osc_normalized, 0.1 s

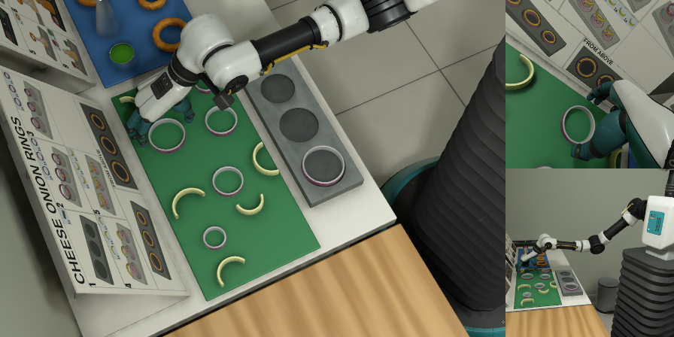R 548 -496 846, 0 0 -100, 97 -26 0, 80, tips 15 -1 124, 24 94 126, 6 95 125, -10 40 66, -21 39 60. Base. Camera 863 93 2065, -28 -31 -91, -75 66 1

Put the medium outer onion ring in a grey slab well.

[-0.005, 0.002, -0.032, 0.000, 0.000, 0.000, -0.67, 0.000, 0.000, 0.000, 0.000, 0.000, 0.000, 0.000, 0.000, 0.000, 0.000, 0.000, 0.000, 0.000, 0.000, 0.000, 0.000, 0.000, 0.000]
